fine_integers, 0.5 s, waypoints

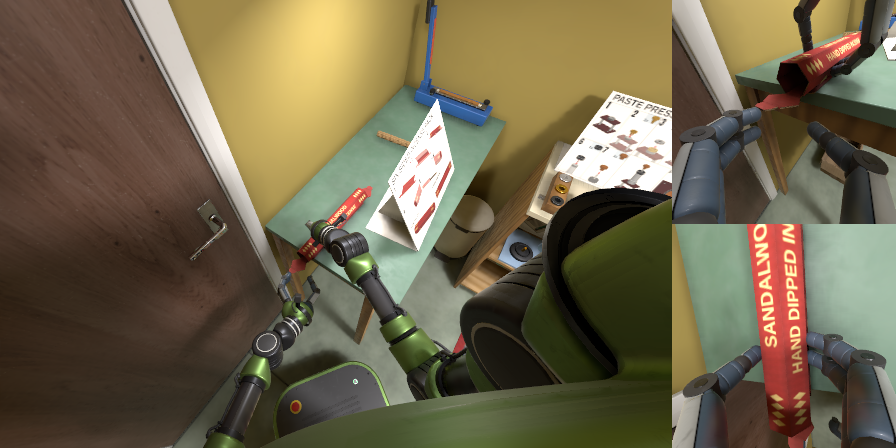R 550 -138 856, 44 -2 -90, -78 -50 -37, 45, tips 0 -31 145, 12 31 146, -12 30 147. L 452 -30 817, 93 -27 -24, -32 -93 -20, 50, tips 0 34 145, 12 -33 146, -12 -33 146. Base. Head -20 57. Camera 97 -24 1660, 51 -19 -84, -34 -94 0
54995,-13807,85635,-24842,14374,-5987,4452,0,-3104,14507,1152,3082,14632,-1151,3033,14668,45172,-2983,81661,23656,-5922,19032,5020,0,3442,14516,1151,-3292,14643,-1152,-3284,14647,0,0,0,-3506,9986

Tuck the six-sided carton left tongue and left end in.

54994,-13803,85629,-24844,14373,-5989,2976,0,-2335,14339,1151,2434,14529,-1151,2385,14563,45233,-2966,82137,23647,-5930,19039,5028,0,3435,14519,1151,-3312,14646,-1151,-3227,14591,1,-4,2,-3524,9986
